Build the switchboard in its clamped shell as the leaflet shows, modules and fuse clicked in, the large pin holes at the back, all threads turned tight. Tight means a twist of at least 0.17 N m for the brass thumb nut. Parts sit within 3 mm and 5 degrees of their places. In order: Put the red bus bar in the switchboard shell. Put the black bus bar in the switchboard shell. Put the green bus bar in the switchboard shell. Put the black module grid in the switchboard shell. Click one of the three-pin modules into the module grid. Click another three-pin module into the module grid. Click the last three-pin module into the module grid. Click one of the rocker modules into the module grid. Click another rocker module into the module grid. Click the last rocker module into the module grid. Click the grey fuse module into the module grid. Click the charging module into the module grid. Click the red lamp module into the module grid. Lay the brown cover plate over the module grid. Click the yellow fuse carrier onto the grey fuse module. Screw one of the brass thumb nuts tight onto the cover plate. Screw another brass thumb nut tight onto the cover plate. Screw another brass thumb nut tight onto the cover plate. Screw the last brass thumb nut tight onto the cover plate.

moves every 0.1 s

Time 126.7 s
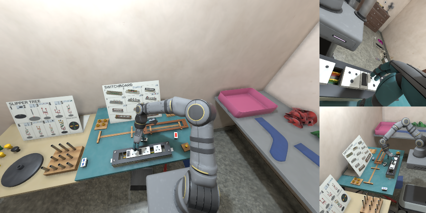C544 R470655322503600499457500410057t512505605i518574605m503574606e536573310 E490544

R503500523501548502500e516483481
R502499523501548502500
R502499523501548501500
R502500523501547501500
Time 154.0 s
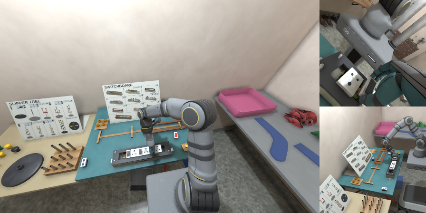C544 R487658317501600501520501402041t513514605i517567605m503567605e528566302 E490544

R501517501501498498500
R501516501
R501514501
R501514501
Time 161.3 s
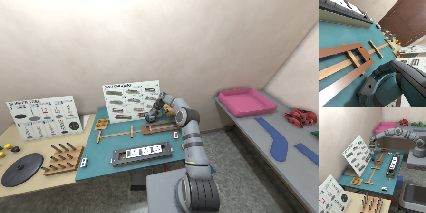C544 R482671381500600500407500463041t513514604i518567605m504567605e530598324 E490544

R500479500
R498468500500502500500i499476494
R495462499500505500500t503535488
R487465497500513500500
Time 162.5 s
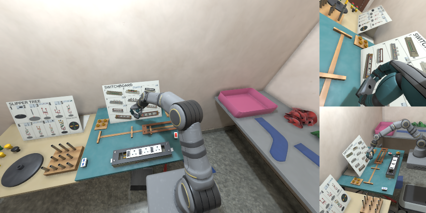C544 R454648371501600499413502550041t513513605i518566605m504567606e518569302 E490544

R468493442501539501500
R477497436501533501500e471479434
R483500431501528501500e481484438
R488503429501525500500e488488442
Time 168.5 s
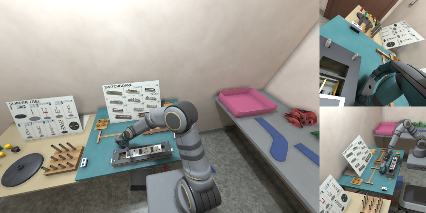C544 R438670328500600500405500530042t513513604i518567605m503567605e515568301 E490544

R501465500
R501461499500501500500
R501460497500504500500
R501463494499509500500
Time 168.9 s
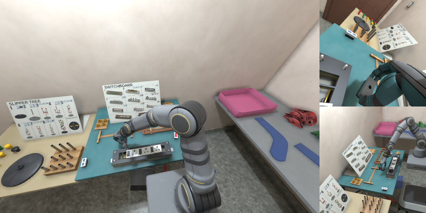C544 R438658328499600500405499532042t513513604i518567605m503567605e519563295 E490544

R502474490499515500500
R503486487500521499500
R502493485500524499500e484489457
R501495483500525500500e485492459
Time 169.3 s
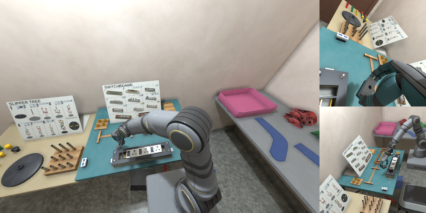C544 R439652324501600500414501551042t513513605i518567605m503567605e516557281 E490544

R502496483500526501500e488495464
R502497483500527501500e490497469
R502498483500528500500e492499475
R501499480501534500500
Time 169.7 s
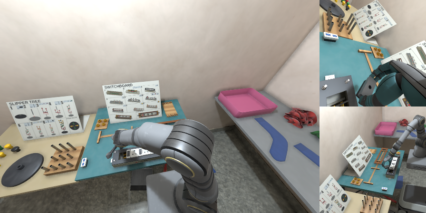C544 R439651318500600499433501574042t513513605i518567605m503567605e512556270 E490544

R502500476501539500500
R502502476501539500500
R502505479501533500500
R501511486500522500500
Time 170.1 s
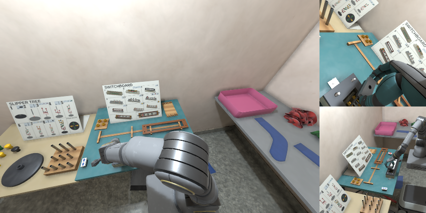C544 R440652311500600500470500596042t513513605i518567605m503567605e509557264 E490544

R501515492500512500500
R501513497500505500500
hold
hold
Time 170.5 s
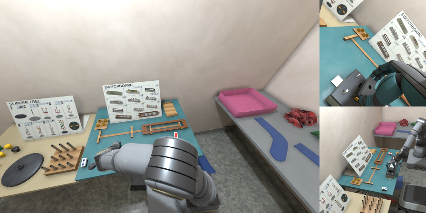C544 R440656308500600500481500598042t513513605i518567605m503567605e505559263 E490544

hold
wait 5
R501506501500501501500
R501511502499502501500
R502515502
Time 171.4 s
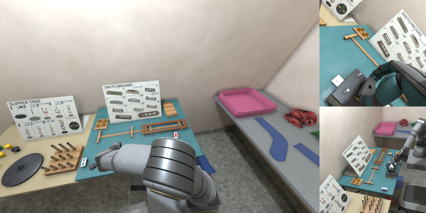C544 R440658308500600500482500598042t513513605i518567605m503567605e503559263 E490544

R501514501
hold
R501504500
hold
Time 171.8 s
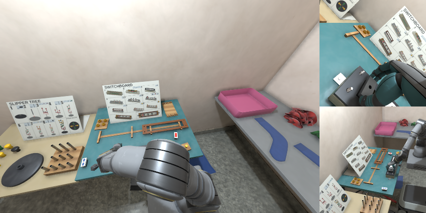C544 R440661309499600499483500598042t513513604i518567605m503567605e501560263 E490544

hold
R501501501
Rt502518497i499487498
Rt503527493i499481496m501490497
Rt504531491i499479495m501489497
R501503501t503532491i499478495m500488497
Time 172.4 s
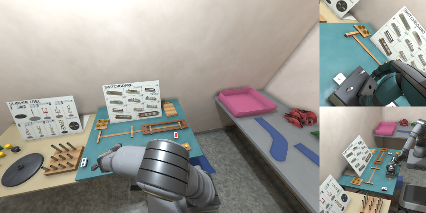C544 R440661309499600499483500598041t513513604i518566605m504567605e501561263 E490544

R501506501t503532490
R501509501
R501511501
R501511500
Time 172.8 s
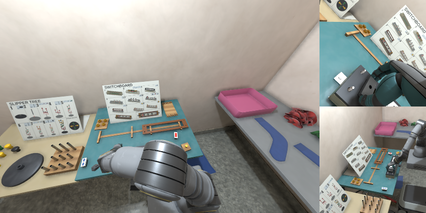C544 R440663309499600499483500598041t513513604i517566605m503567605e500561263 E490544

R501513500
R501513500
hold
R501506501
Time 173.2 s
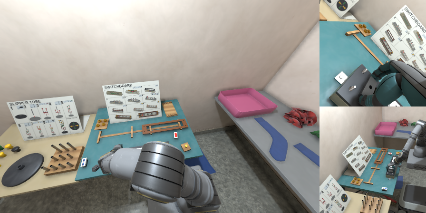C544 R439664309498600500483500598041t513513604i517566605m503566605e498562263 E490544

R501499501
R501496501
R501496501
hold
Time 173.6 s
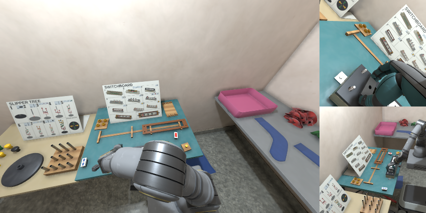C544 R440664309499600499483500598041t513513604i517566605m503566605e500561263 E490544

R501497500
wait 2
Rt501517497i500489498m500494499
Rt500499500i500499500m500499500
Ri500501500m500501500
Rt500498500i500501500m500501500
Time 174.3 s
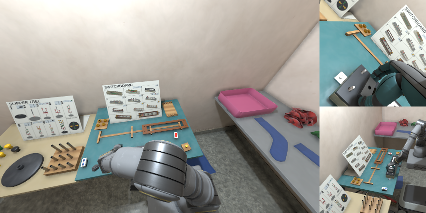C544 R440663308499600499483501598045t513510604i517568605m503568605e500561262 E490544

Rt500499500i500502500m500502500
Rt500498500i500502500m500503500
Rt500493500i500507500m500507500
Rt500495500i500506500m500505500
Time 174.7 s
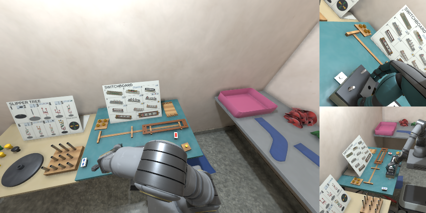C544 R440663308499600499483501598054t513507605i517572605m503573606e500561263 E490544

Rt500497500i501503500m500502500
Ri501499500
Rt500501500
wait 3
R500494501
R498483501
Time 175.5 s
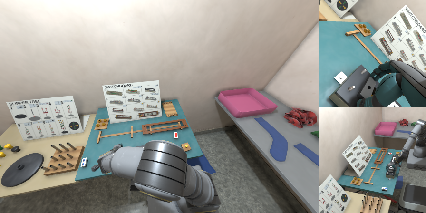C544 R440663308499600499483501598055t513506604i518573605m503573606e500561263 E490544

R490477499t500499500i500501500m500501500
R479477497
R464483495
R449491493
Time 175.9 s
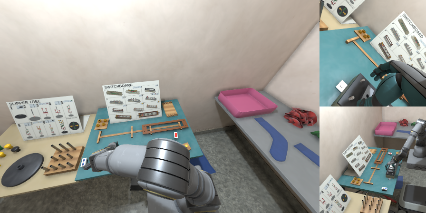C544 R433656308499600499483501598056t513505604i518574605m503574605e500561263 E490544

R439498492500499500500
R434505491500497500500
R432509491500496500500
R431513491500495500500
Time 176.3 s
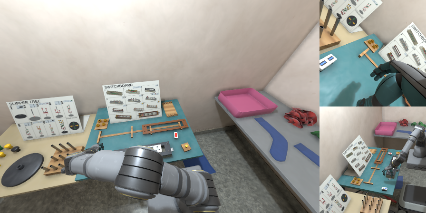C544 R412656304501600499480501598057t513505604i518574605m503574605e487571264 E490544

R434514493500495501500
R439515494501494501500
R452516495
R469518497500497501500
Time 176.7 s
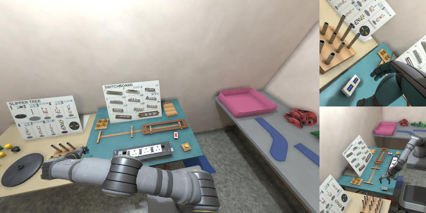C544 R391661302501600500475500597057t513505604i518574605m503574605e474589266 E490544

R485515499
R494509500
hold
hold
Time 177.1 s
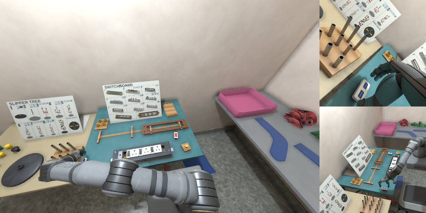C544 R387665301501600500474501597057t513505604i518574605m503574605e471596266 E490544

hold
hold
R501506501501499501500t500501500
R501513501i500499500m500499500
R501516501
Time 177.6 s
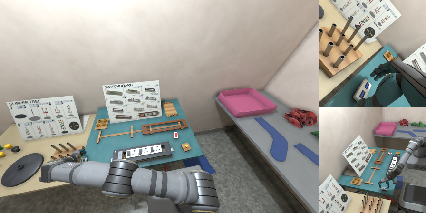C544 R387667301500600500473500596056t513505604i518574605m503574605e471596266 E490544

R501514501t500503500i500498500m500497500
R501509500t500508500i500493500m500492500
Rt500512500i500488500m500488500
R501501500t500511500i500488500m500488500
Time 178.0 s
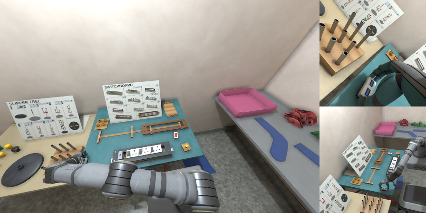C544 R387671301500600501473499596045t513511605i518568606m503568606e470598266 E490544

Rt500503500i500499500m500500499
Rt500511498i500497499m501500498
Rt501519496i499493498m501498498
Rt501518497i499491499m500495499
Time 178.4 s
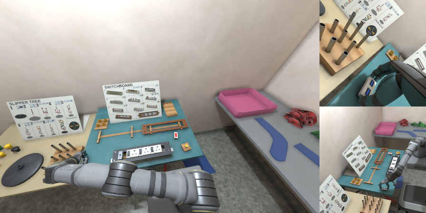C544 R387671301500600501473499596043t513513604i518568605m504568605e470598266 E490544

R501497501t501518497i499487498m500492499
R501487501t501517497m500491499
R501475501i500487498
R502464502500498500500
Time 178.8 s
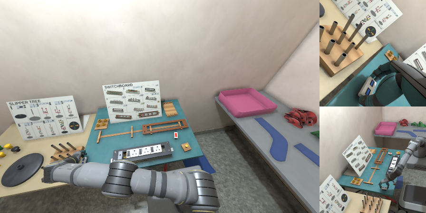C544 R387668301500600501473499596042t513513604i517567605m503567605e471596266 E490544

R505460504500495500500
R509458508500488500500
R515457512500481500500
R521453518499472500500
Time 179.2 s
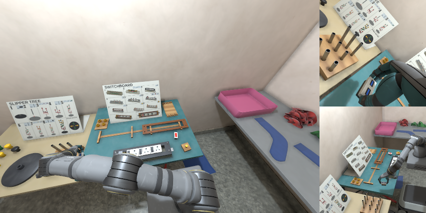C544 R389654303499600501462499592042t513513604i518567605m503567605e477585267 E490544

R527448522499464500500
R533446525500457500500
R539448524500454500500
R545457522500452500500
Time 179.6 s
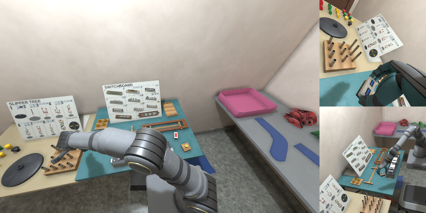C544 R399637311500600500424500565042t513513604i518567605m503567605e494567276 E490544

R552467519500451500500
R559482516500451500500
R565494512500451500500
R569505508499452500500
